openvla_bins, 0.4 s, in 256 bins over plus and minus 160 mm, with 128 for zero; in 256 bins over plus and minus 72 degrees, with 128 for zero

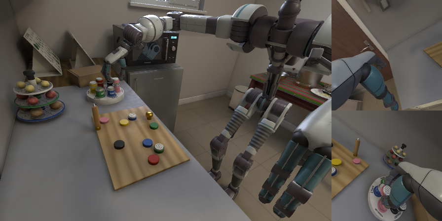R -282 -181 914, -10 85 52, -82 22 -52, 37, tips 21 30 153, 30 88 155, 6 87 154. L 223 117 293, -10 84 53, 78 -26 56, 119, tips 22 14 152, 30 -130 154, 6 -130 154. Base. Camera 1311, 10 -84 -53

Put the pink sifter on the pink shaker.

120 124 155 127 133 132 75 128 128 128 128 128 128 128 128 128 128 128 128 128 128 128 255 128 128 128 128 128 128 128 128 128 128 128 128
